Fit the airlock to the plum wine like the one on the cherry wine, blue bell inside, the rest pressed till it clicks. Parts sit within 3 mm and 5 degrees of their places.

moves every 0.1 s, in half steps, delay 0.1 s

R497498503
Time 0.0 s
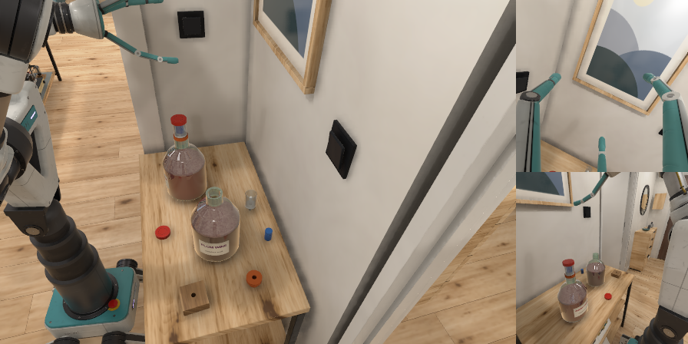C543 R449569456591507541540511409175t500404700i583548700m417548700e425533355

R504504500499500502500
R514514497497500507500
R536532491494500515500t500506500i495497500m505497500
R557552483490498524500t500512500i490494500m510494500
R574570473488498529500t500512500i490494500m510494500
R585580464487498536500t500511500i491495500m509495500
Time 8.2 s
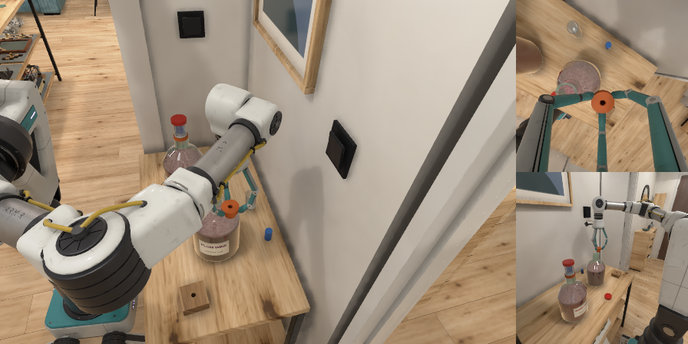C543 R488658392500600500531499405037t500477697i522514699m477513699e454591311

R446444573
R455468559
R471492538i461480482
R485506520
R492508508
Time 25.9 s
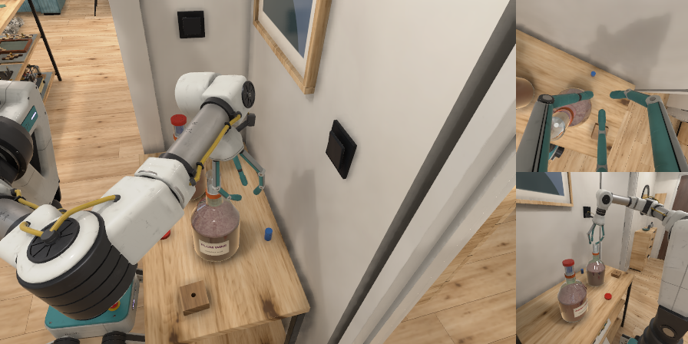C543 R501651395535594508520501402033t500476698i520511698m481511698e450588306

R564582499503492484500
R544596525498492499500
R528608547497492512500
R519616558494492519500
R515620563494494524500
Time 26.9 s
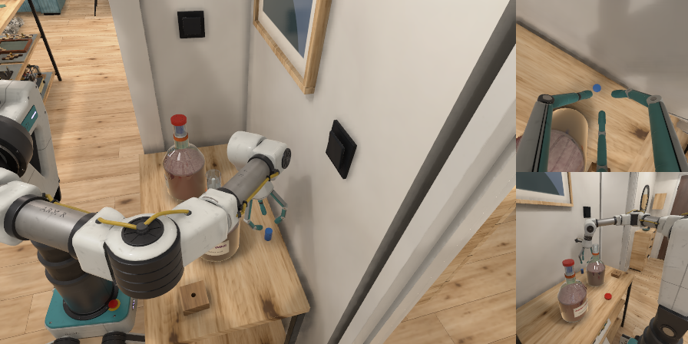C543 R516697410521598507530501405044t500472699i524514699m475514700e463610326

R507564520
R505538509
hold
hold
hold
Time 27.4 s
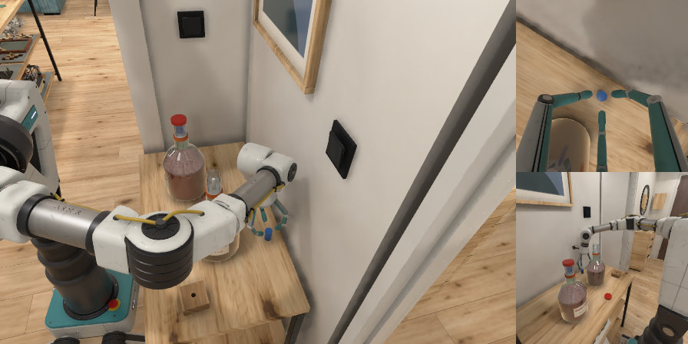C543 R517706412518598507531501405044t500472699i524514699m475514700e465615330

hold
R497504503
R498512504
R500524504
R503532503t500503500i498499500m503499500
R503532503500498500500t500508500i493496500m507496500
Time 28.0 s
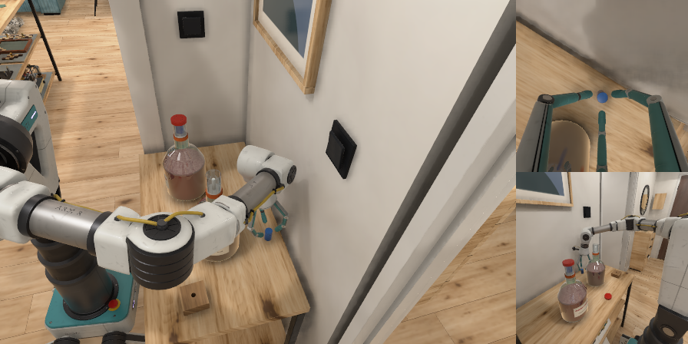C543 R517709413518598507531501405043t500472699i524514699m475514700e465616330

R503524503t500512500i490494500m511494500
R501512503t500506500i495497500m505497500
R499506502500500500500t500510497i488493496m513492496
Rt500522491i472484488m528484487
R497498501t500534485i459476478m542476477
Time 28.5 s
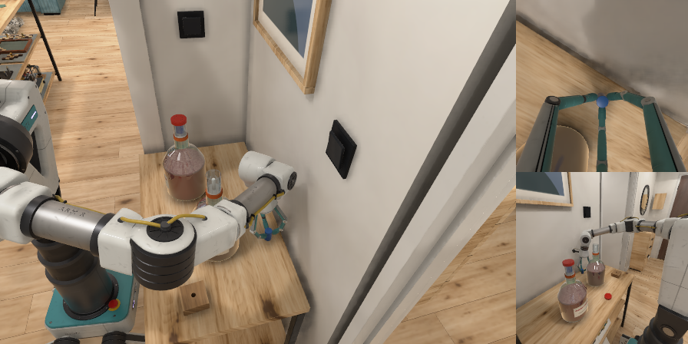C543 R518713413518598507531501405019t500484698i514508698m486508699e465619331

R497490501t500536484i455474474m545474474
R494478500i455474473m545473473
R490454498
R486434496
R486428498t500534485
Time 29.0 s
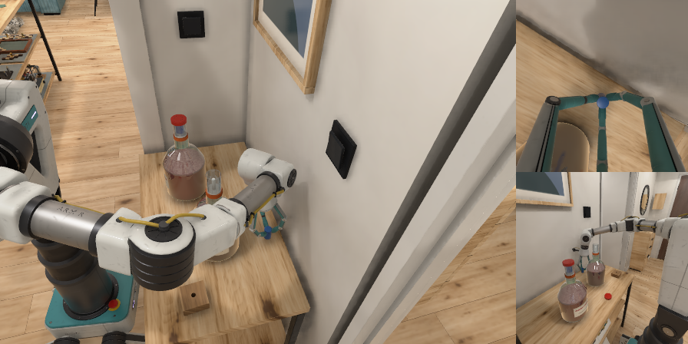C543 R517709412518598507531501405017t500487697i513508698m487508698e465618330

R487436499
R489460500
hold
hold
hold
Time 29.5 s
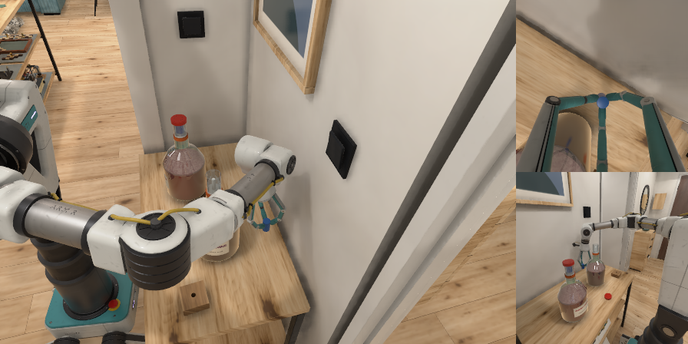C543 R516700412518598507531501405017t500487697i513508698m487508698e464612328

hold
R494484500
R486468498t500533485i455476473
R474438494
R465412490
R457390488499500502500i455475473m546473472
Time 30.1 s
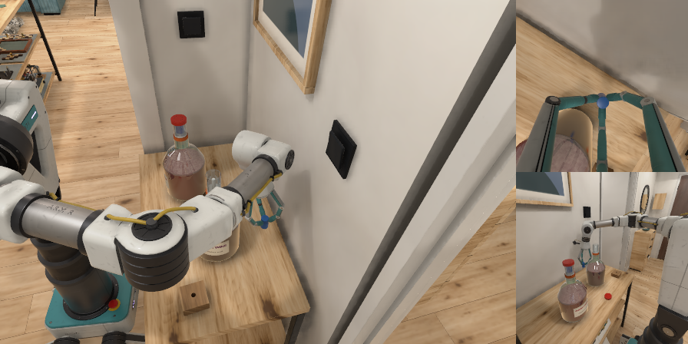C543 R513694411518598507531501405017t500487697i513508698m486508698e464610326

R452380486e484440471
R452374486497500501500e482434475
R450374485497500501500
R450374485
R449374487
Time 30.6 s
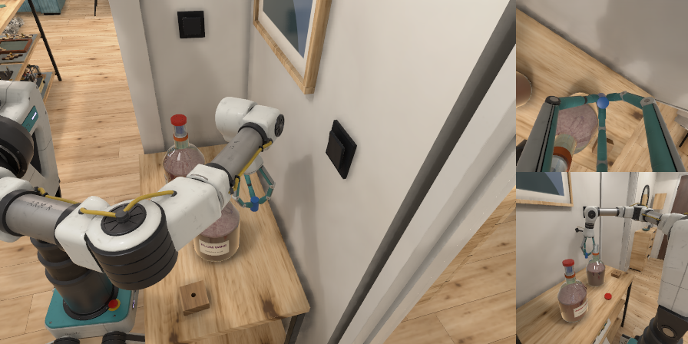C543 R503667408518598507531501405016t500487697i513508698m486508698e459595319

R450374485
R450374485497500503500
R447374486t500533486m547474472
R444380489e476444490
R434394496
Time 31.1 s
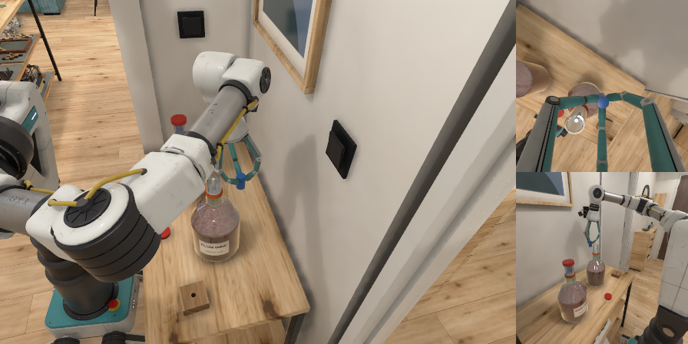C543 R493641404517598506531500405016t500487697i513508698m487508698e455584317

R425418503
R422454510
R429484514
R450508511
R470514509499500502500
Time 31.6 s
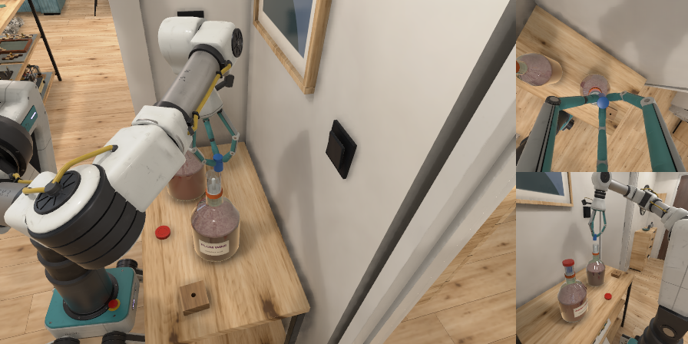C543 R480632405517598505531500405016t500487697i513508698m487508698e452578316

R487512505
hold
Rt500532486i454476472m547474471
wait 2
R498504504
R498510504498500499500
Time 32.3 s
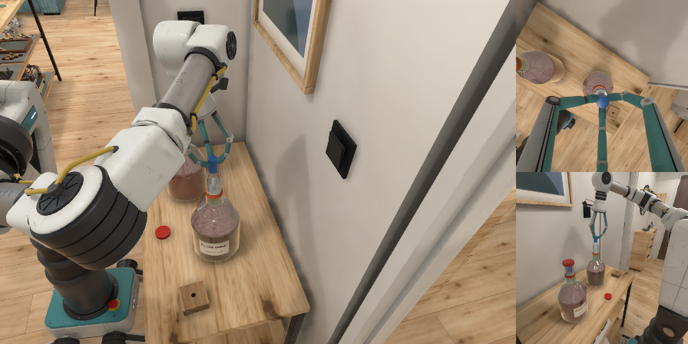C543 R477634406516599505531500405016t500487697i513508698m487508698e452579316

R498520504497500501500
R497528503
R497536503497500501500
R497538503
R497532503
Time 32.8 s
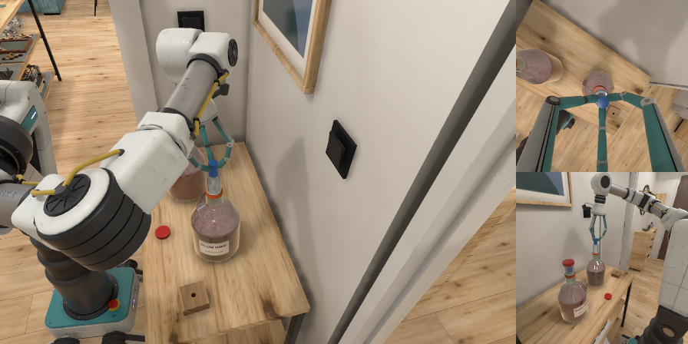C543 R478638406515599504531499405016t500487697i513508698m487508698e454581317

R497522503t500524491i463481481m537480480e499508491
R497512501t500508497i487493495m513493495
Rt500499500i501500500m499500500
Rt500499500i501501500m499501500
Rt500499500i501501500m499501500
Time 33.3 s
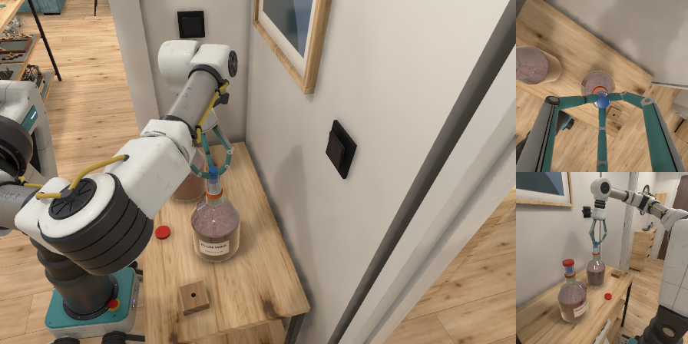C543 R478643406515599503531498405019t500486697i514509698m486509699e454582317

Rt500498500i501501500m499501500
Rt500497500i502501500m497502500
Rt500497500i502501500m496502500
Rt500499500
Rm496502501
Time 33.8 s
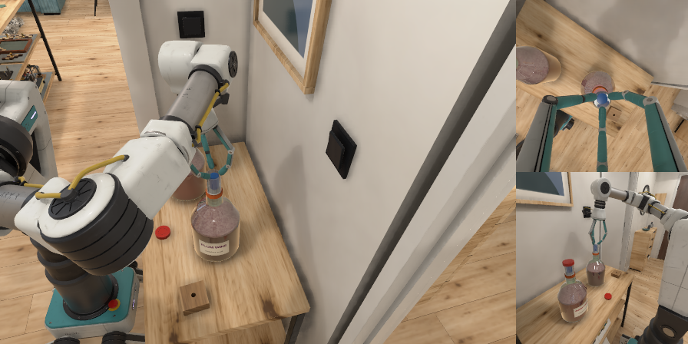C543 R478643406515599503531498405025t500482697i517511699m484510698e454582316

Rm496502501
Rm495503501
hold
hold
R497490501t500493501i505503500m489506502
R498482499t500486502i511506501m482509502
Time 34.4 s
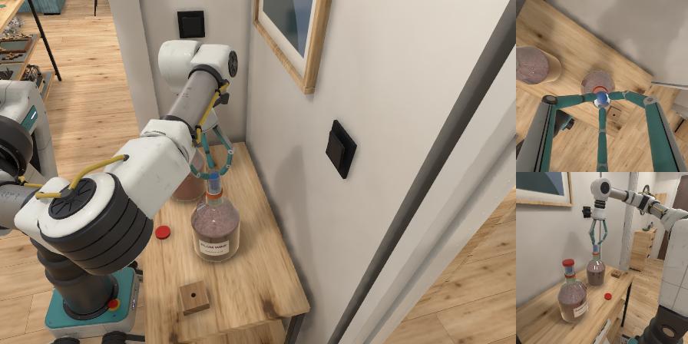C543 R478643406515599503531498405028t500481697i518511699m482512698e454582316

R503478488t500481502i515508501m482509501
R508480475t500481501i516509501m487507500
R514486462t500482500i516509500m489506499
R517492455t500482500i516509500m488507500
R517498451t500484500i515508500m487507500
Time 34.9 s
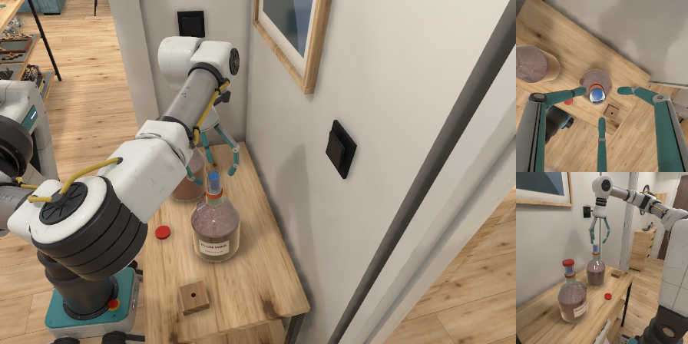C543 R479640402515599503531498405078t500455700i538522700m459523700e452582314

R517500451
R513504458
R509510469m499501500
R505516483
R500522494
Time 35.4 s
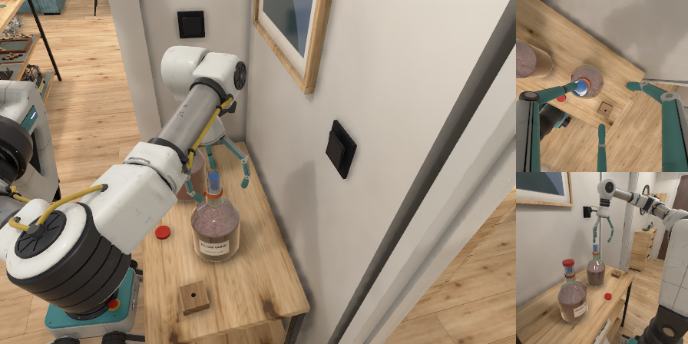C543 R483641393515599504531499405109t500439700i553530700m447530700e449585306

R500522500
R497520501
R497512501
R496506500
R494504500
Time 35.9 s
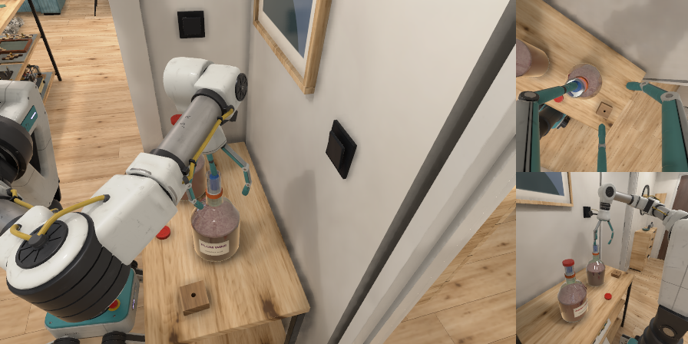C543 R483645392515599504531499405110t500438699i553530700m447531700e449587305

R490504498
R488504497
R487502495
hold
R493500497e494496493
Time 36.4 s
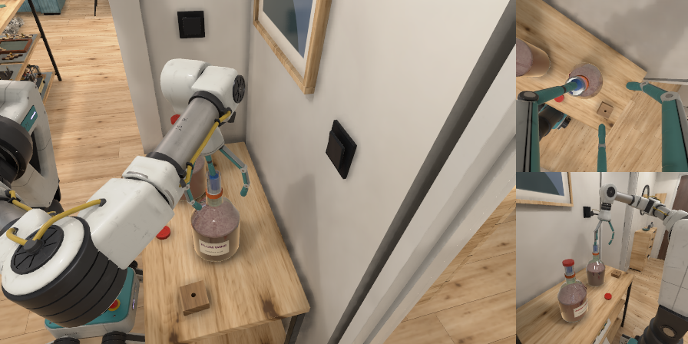C543 R482645391515599505531500405110t500438699i553530700m447531700e448587303

R494490500
R495478502
R493468517
R490464535
R487472551
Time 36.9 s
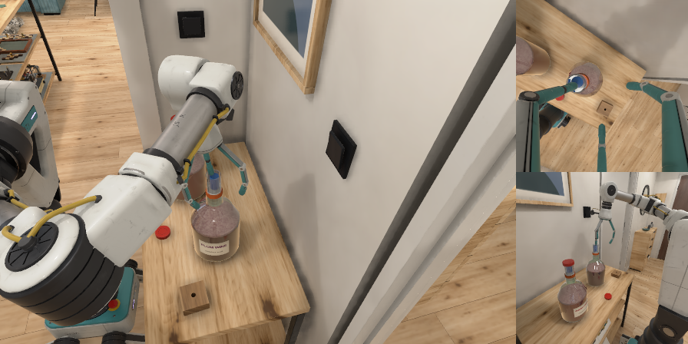C543 R481642391515599504531499405109t500439700i553530700m447531700e448584305

R487480557
R490488544
R494492526
hold
hold
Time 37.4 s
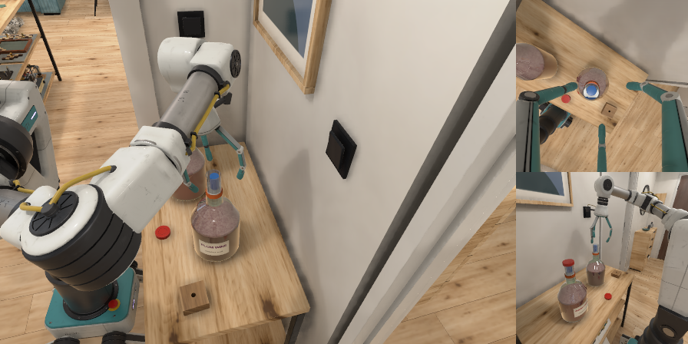C543 R479639400515599503531498405109t500439700i553530700m447531700e451582312

hold
R500502496
R504504486
R511504474
R516504463
R516506463
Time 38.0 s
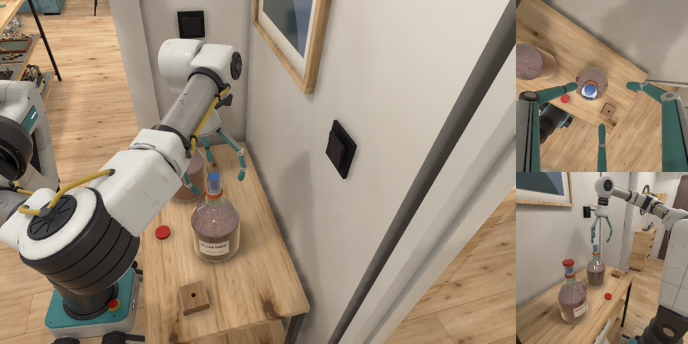C543 R480640398515599503531498405109t500439700i553530700m447531700e451583310

R511512468
R506518481
R501522492e494510484
R500522500
R499520502
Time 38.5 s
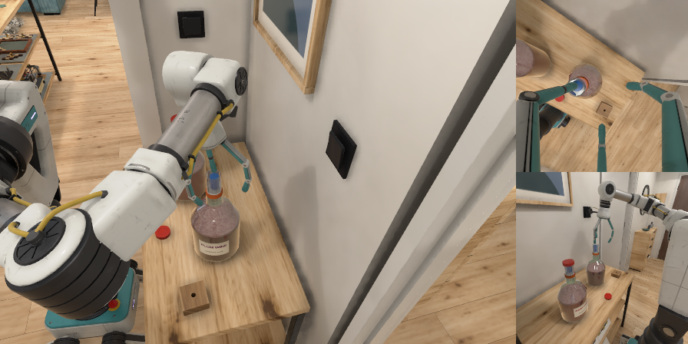C543 R483643392515599504531499405109t500439700i553530700m447531700e449586305

R497514503
R496506500
R493504497
R491502496
R489502495
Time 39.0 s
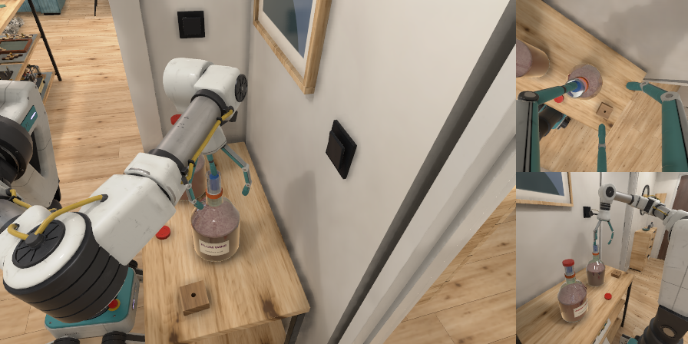C543 R483645392515599504531499405110t500438699i553530700m447531700e449586304

R487502495
hold
R493500497
R494490498t500502501
R495478502
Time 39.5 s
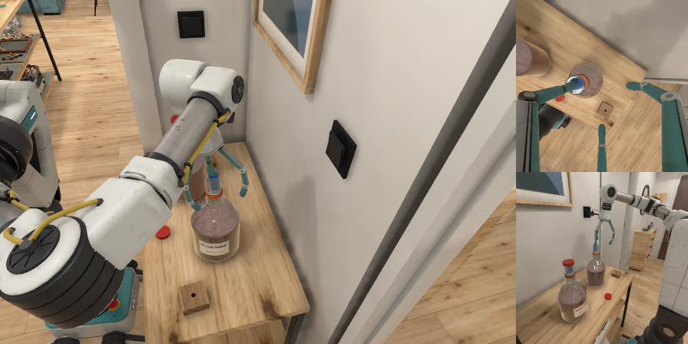C543 R481645391515599504531500405110t500437699i553530700m447531700e448587303

R493468517
R490464533
R487470551t500499500
R487478557
R490488545
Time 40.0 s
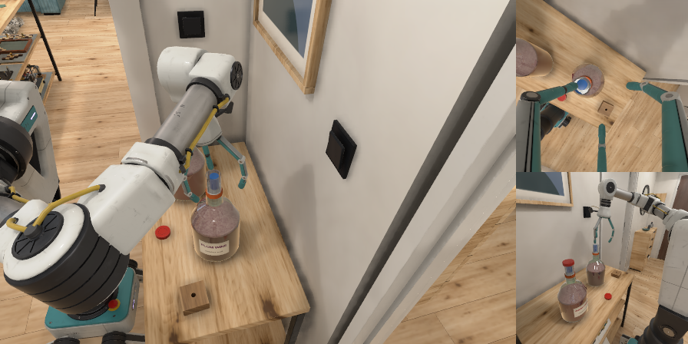C543 R480640395515599503531498405109t500439700i553530700m447531700e450583309

hold
R496496509
hold
hold
R500502496
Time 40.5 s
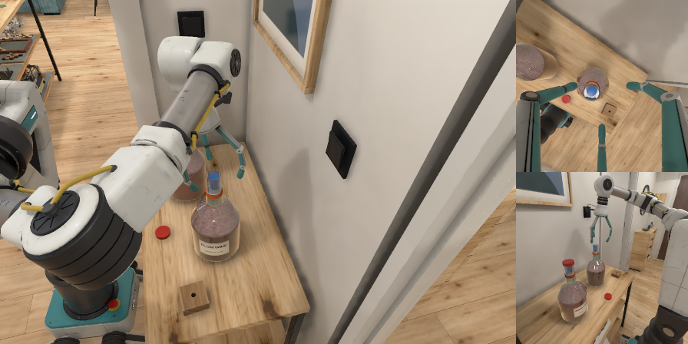C543 R479639400515599503531498405110t500439700i553530700m447531700e452582312

R505504489
R511504474
R516504463e482510464
R514506462
R511510470
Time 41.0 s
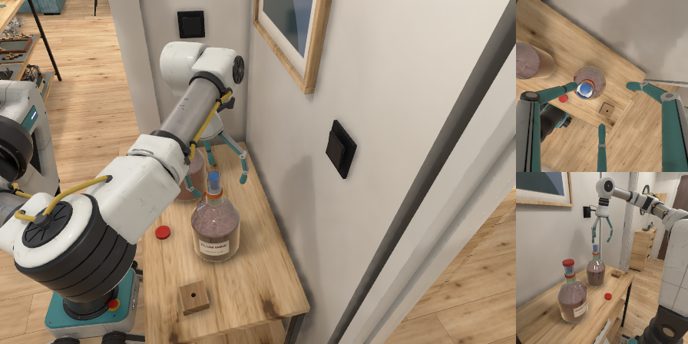C543 R482640395515599503531498405110t500439700i553530700m447531700e450583309

R505516483
R500522494
R498524499
R497522501
R497514501
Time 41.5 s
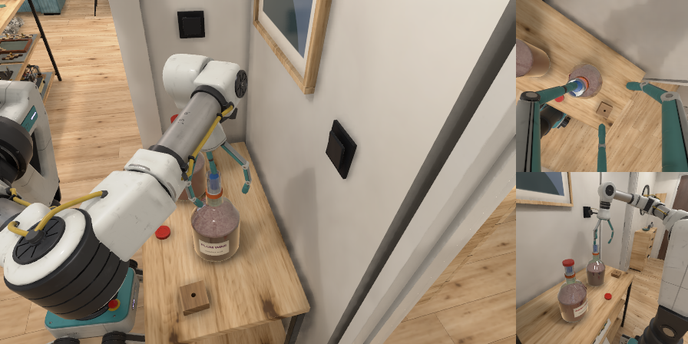C543 R483644392515599503531498405110t500439700i553530700m447531700e449585305

R496506500
R494504498t500501500
R493502495
R492502494t500502500
R490502493t500502500
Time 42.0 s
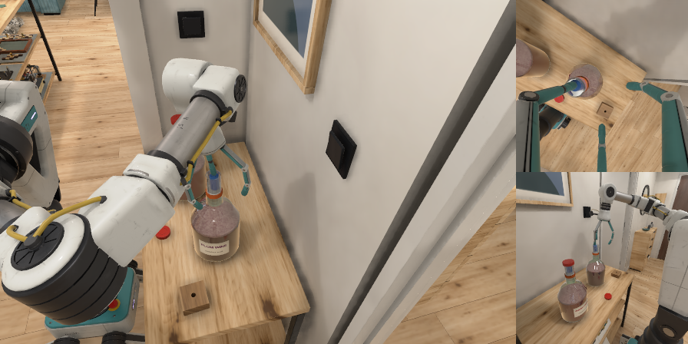C543 R482645391515599505531500405111t500437700i553530700m447531700e448587304

R490502493
R493498497t500503500
R494488498
R495478502
R493468517
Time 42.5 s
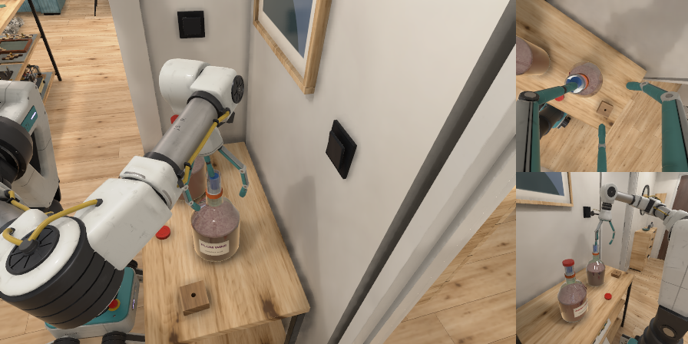C543 R481645390515599504531499405109t500439700i553530700m447531700e448587303

R490464535t500499500
R487470551
R487480557
R490488545
hold
